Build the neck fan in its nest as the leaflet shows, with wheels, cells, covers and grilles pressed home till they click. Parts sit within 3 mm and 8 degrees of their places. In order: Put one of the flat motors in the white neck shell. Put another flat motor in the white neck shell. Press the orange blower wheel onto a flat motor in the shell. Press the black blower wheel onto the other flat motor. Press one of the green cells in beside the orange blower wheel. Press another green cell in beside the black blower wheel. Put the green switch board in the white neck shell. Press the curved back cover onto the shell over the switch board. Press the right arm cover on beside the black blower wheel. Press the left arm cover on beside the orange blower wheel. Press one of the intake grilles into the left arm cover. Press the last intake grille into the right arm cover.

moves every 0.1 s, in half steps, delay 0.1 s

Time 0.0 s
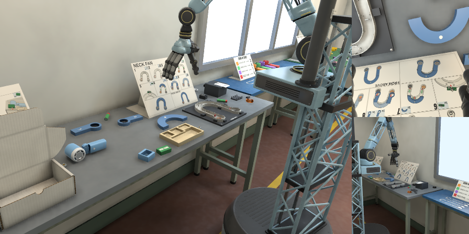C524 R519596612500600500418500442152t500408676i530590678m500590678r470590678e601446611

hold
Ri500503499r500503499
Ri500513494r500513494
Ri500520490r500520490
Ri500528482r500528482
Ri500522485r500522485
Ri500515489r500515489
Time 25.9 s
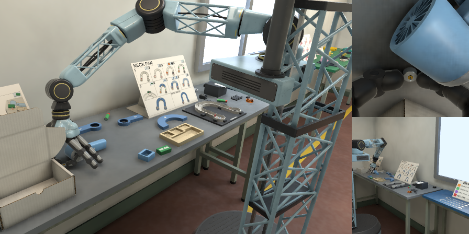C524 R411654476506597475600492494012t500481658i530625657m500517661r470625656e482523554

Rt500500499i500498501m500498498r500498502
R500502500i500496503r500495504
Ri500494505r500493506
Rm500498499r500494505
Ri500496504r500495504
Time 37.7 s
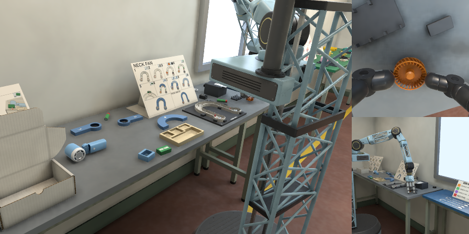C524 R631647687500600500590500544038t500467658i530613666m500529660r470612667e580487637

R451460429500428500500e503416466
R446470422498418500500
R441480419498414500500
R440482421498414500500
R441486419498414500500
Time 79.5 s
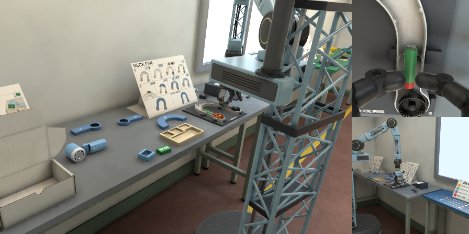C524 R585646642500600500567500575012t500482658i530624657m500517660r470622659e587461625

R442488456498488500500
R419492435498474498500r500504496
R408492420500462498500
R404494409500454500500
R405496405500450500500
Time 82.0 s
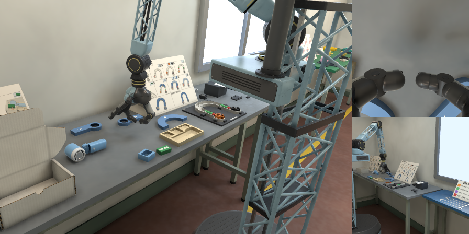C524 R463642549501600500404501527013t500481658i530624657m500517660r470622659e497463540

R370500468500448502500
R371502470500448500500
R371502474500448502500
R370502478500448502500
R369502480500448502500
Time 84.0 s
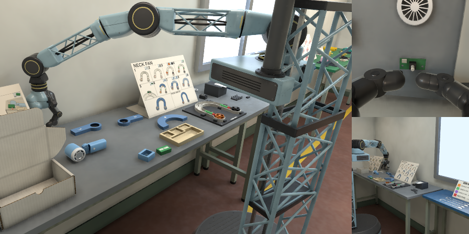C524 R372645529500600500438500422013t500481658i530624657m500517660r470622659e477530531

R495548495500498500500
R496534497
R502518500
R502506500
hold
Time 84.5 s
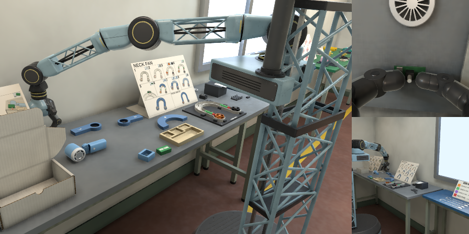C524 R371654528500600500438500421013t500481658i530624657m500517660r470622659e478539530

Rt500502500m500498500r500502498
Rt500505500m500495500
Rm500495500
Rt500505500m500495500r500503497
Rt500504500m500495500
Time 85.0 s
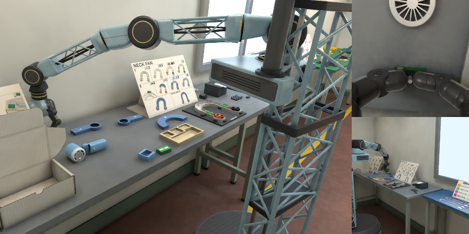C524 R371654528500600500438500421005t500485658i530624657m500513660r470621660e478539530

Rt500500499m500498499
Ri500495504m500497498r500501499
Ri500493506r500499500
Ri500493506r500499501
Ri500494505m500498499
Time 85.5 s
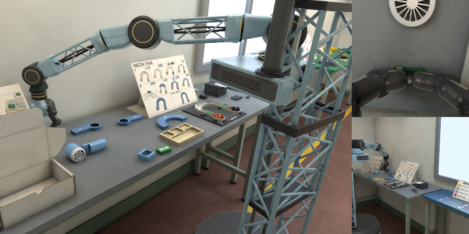C524 R371654528500600500438500421005t500484658i530619662m500512660r470617664e478539530

hold
R500496500t500502499i500496503r500501499
R504480503
R511462508
R525452519r500499501
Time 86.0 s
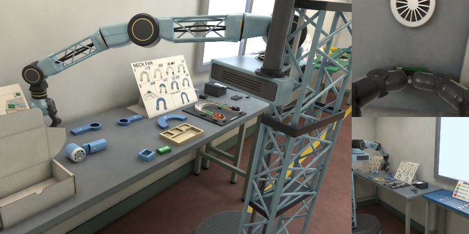C524 R372650529500600500438500421005t500484658i530614666m500512660r470618663e478533531

R543458529r500498502
R554462535500502500500
R565464542r500500499e520392551
R578466550
R590470559r500501499
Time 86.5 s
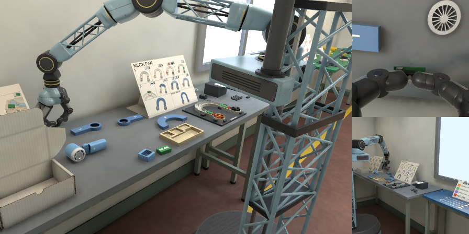C524 R387641538499600500438500422005t500484658i530614666m500512660r470616664e481504542

R599474565r500497502
R606478570498502498500
R608480573
R610482573
R610484571
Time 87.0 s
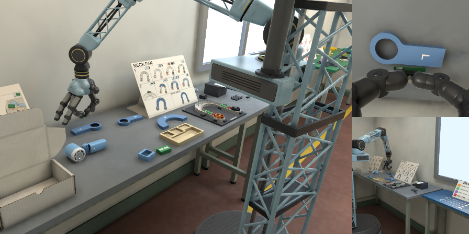C524 R413635556499600500437499422005t500484658i530614666m500512660r470614665e492480557

R610488571500502498500
R610490573
R610492573
R610492573
R610492571498502498500
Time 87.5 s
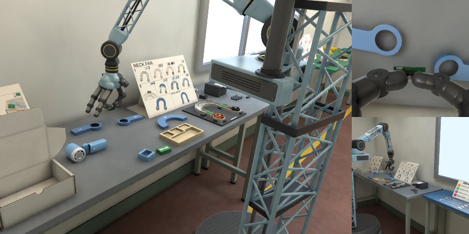C524 R442633575499600500436499423005t500484658i530614666m500512660r470614666e505466569

R608494571
R608496571
R610498573500502498500
R612498571
R610498571
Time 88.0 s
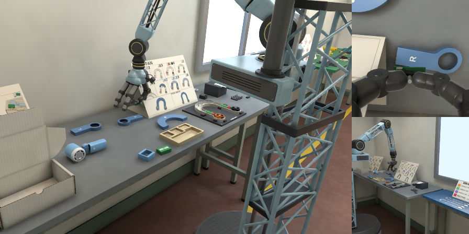C524 R470632594499600500435500424005t500484658i530614666m500512660r470614666e519458583

R610500571
R610502573
R610502573500502498500
R610504573
R610506571
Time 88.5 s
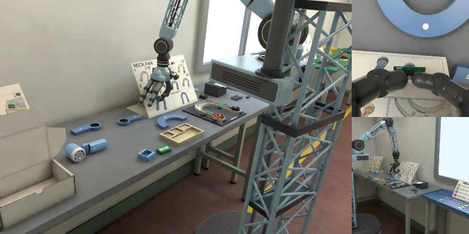C524 R498632613500600500435500424005t500484658i530614666m500512660r470614666e536455597

R610506571500502500500
R610508571
R610510571500502498500
R611514569
R608516571500502500500
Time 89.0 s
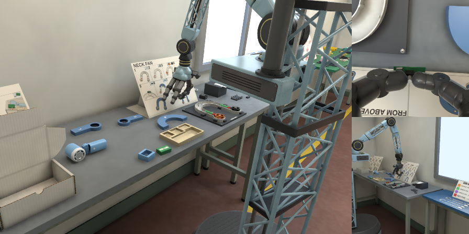C524 R527635632500600500434500425005t500484658i530614666m500512660r470614666e556455611

R607520568
R601526565
R583532553
R554532535
R529526520
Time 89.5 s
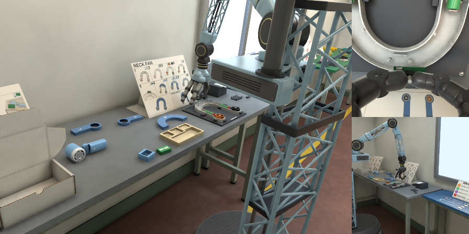C524 R549642647500600500434500425005t500484658i530613666m500512660r470613666e575462623

R511514506
hold
hold
hold
R500512500498502502500
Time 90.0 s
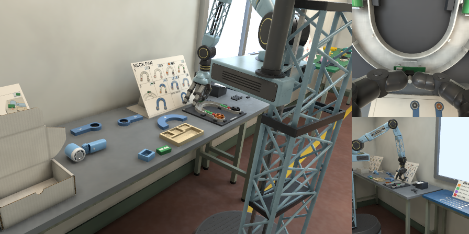C524 R551644648500600500433500425005t500484658i530613666m500512660r470613666e575464624

R502524500493502505500
R502528500
R502522500t500501500
Rm500499500
R498504498t500499500m500501500
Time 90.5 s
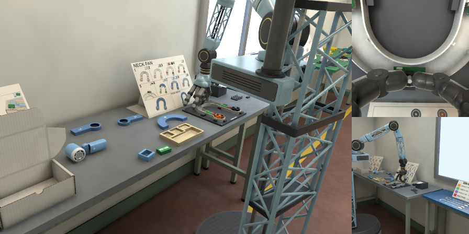C524 R551649648498600497433496426005t500484658i530613666m500512660r470613666e579469628

R502500500
Rt500498500m500502500
Rt500498500i500501499m500503500r500501499
Rt500499500i500506495r500506496
Ri500509493r500508494
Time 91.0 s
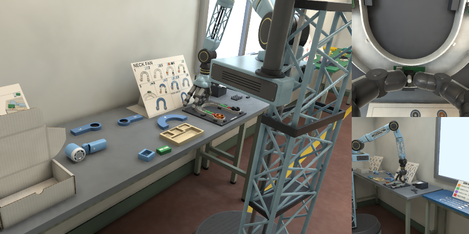C524 R551649648498600497433496426009t500482658i530615665m500515660r470615665e579469628

Ri500509493r500508494
Ri500506495r500505495
Rr500504497
hold
Ri500501499
R500496500t500499500m500502500
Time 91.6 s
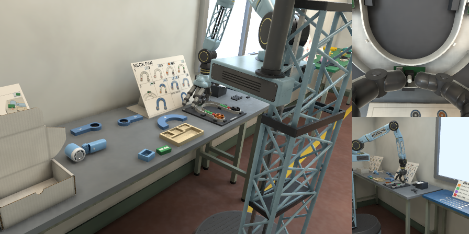C524 R551649648498600497433496426010t500482658i530624658m500516660r470625657e579469628

R500478500t500495500m500505500
R500458500t500492500m500508500e512464482
R500448500t500489501m500510500
R497452495500504500500t500487502m500511500
R490468480500522502500t500490501m500509499
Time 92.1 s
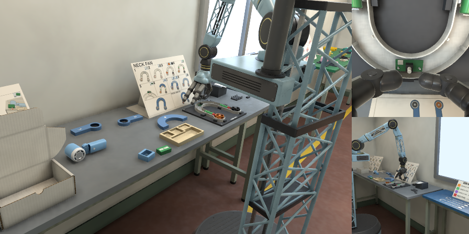C524 R551640648498600497433497426027t500474658i530624657m500524660r470624657e581461624

R481484464500542502500m500506500
R477494451500566502500t500497499
R478498449500582502500m500501500
R484500450502590502500
R485500450502590502500
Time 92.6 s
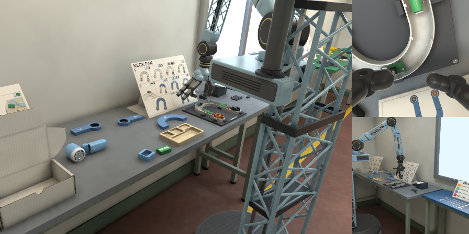C524 R546637637495600499405495470042t500466658i530624657m500531660r470624657e568456617

R484500450502588502500
R484502450502588502500
R481502451504588501500
R479502453504588501500
R475502452502588500500
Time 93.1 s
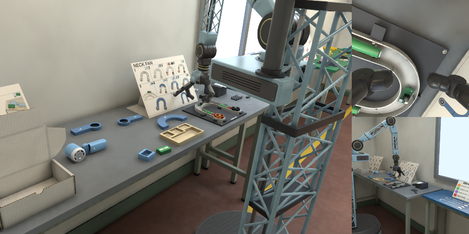C524 R542638625495600506413493549042t500466658i530624657m500531660r470624657e552454608

R473504454502588500500
R470504455502588498500
R468504457502588498500
R465504460502588498500
R466504465503584496500
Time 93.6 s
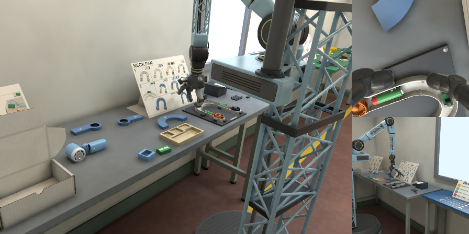C524 R535639613502600509476492597042t500466658i530624657m500531660r470624657e535455596

R463504470503576496500
R464504475502570498500
R467502479500566498500e420516419
R467502481500564498500e423520417
R463504482501564496500e425524416
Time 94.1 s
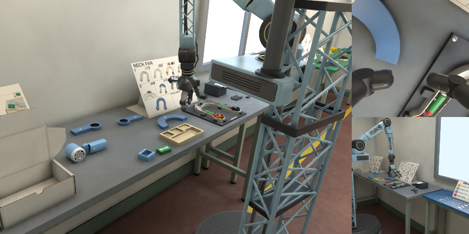C524 R526639606509599506542491590042t500466658i530624657m500531660r470624657e515458576

R465506483501568496500e426534412
R462504484501574496500
R460504484500578498500
R454506485500580498500
R456508487498584498500
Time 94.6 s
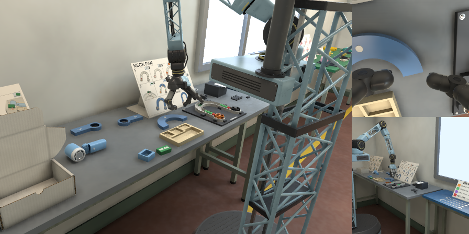C524 R516641601514599498589489544042t500466658i530624657m500531660r470624657e498468555

R454508485498586498500
R455508483498588498500
R455508483498588500500
R456512483498584500500e485524485
R459514482498566500500e486524487
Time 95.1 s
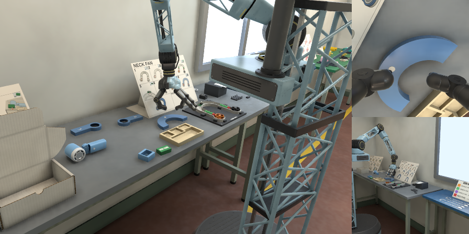C524 R504643597510599487594487468042t500466658i530624657m500531660r470624657e491477545

R467516481498544502500e489520492
R482512488498522502500e495510497
R495504497e500502502
hold
hold
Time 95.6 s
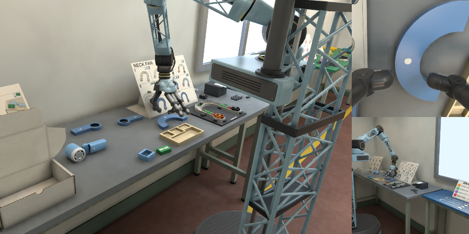C524 R498645594506598483581486443042t500466658i530624657m500531660r470624657e489479544

R502518500498500508500
R504536501496500511500
R507540504496500509500
R504530503
R500516498
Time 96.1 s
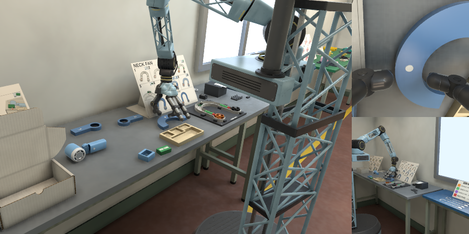C524 R499652594500598481582489444042t500466658i530624657m500531660r470624657e490483553

hold
hold
Rt500503500m500498500
Rt500506500m500495500
Rt500506500
